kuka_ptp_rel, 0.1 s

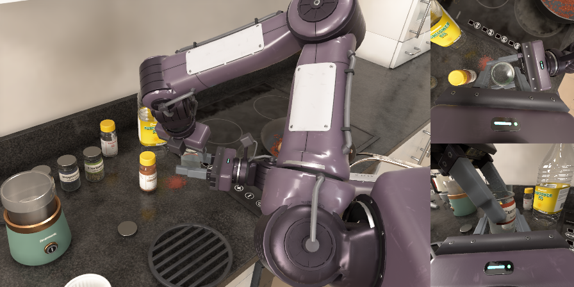R joints 65 -15 -99 52 11 16 -108, 490 401 1017, 12 99 -1, 99 -12 0, 45. L joints 135 -9 122 114 68 6 -31, 489 382 1051, 46 -19 -87, -39 -92 0, 46. Torso joints 736. Camera -252 350 1600, 82 -2 -57, 3 -100 8

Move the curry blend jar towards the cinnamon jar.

R: PTP_REL {A1 0.06, A2 0.10, A3 0.02, A4 0.15, A5 -0.02, A6 -0.05, A7 0.02}
R: GRIP(35.6)
L: PTP_REL {A1 -0.06, A2 0.07, A3 0.04, A4 -0.11, A5 -0.01, A6 0.00, A7 0.06}
L: GRIP(72.2)
